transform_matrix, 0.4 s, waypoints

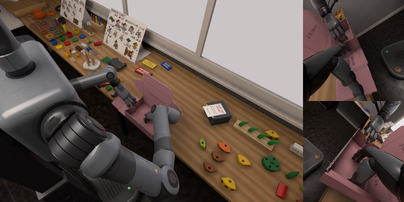R 427 -60 818, 1 1 -100, -13 99 1, 77, tips 17 0 124, 28 93 125, 6 93 124, -17 93 121. L 374 183 829, -6 7 -100, -28 96 8, 96, tips 17 37 106, 32 -129 107, 6 -131 107, -21 -131 104. Base. Camera 95 -462 1710, 39 48 -79, 78 -63 0
right matrix: -0.992 -0.128 0.015 0.427 -0.128 0.992 0.007 -0.060 -0.015 0.005 -1.000 0.818; gripper: 0.077; thumb: 0.017 0.000 0.124; index: 0.028 0.093 0.125; middle: 0.006 0.093 0.124; ring: -0.017 0.093 0.121
left matrix: -0.958 -0.278 -0.062 0.374 -0.282 0.957 0.067 0.183 0.041 0.081 -0.996 0.829; gripper: 0.096; thumb: 0.017 0.037 0.106; index: 0.032 -0.129 0.107; middle: 0.006 -0.131 0.107; ring: -0.021 -0.131 0.104
base: 0.000 0.000 0.000

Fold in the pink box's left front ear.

right matrix: -0.992 -0.124 0.009 0.426 -0.125 0.992 -0.009 -0.061 -0.008 -0.010 -1.000 0.812; gripper: 0.078; thumb: 0.017 -0.002 0.123; index: 0.028 0.092 0.124; middle: 0.006 0.095 0.126; ring: -0.016 0.093 0.121
left matrix: -0.962 -0.223 -0.157 0.367 -0.233 0.972 0.044 0.145 0.143 0.079 -0.987 0.819; index: 0.032 -0.130 0.106
